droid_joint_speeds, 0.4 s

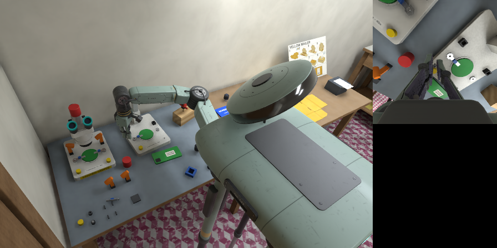R joints 20 98 -79 99 -81 100 -146, 669 249 114, 1 -1 -100, 72 -69 1, 8. Torso joints 619. Base. Camera -194 498 1036, 59 -42 -69, -52 -85 6

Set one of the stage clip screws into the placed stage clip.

[0.15, -0.14, -0.11, -0.06, -0.16, -0.10, -0.46, 0.96, 0.000, 0.000, 0.000, 0.000]
